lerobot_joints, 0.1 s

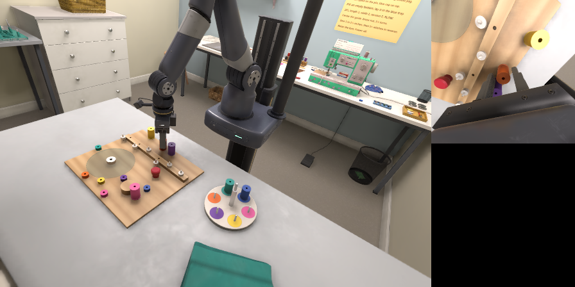R joints 19 39 109 0 32 29, 396 -117 45, -1 0 -100, -75 -66 0, 40. Torso joints 512. Base. Camera 889 354 546, -72 -37 -58, -54 83 14
{"j1.pos": 19.3, "j2.pos": 38.9, "j3.pos": 109.2, "j4.pos": 0.0, "j5.pos": 32.3, "j6.pos": 29.2, "grip.pos": 36, "t1.pos": 512.2, "forward.pos": 0.0, "left.pos": 0.0, "turn_left.pos": 0.0}

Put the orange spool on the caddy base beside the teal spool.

{"j1.pos": 19.3, "j2.pos": 39.2, "j3.pos": 109.2, "j4.pos": 0.0, "j5.pos": 32.0, "j6.pos": 29.2, "grip.pos": 20, "t1.pos": 512.2, "forward.pos": -0.2, "left.pos": 0.2, "turn_left.pos": 0.0}
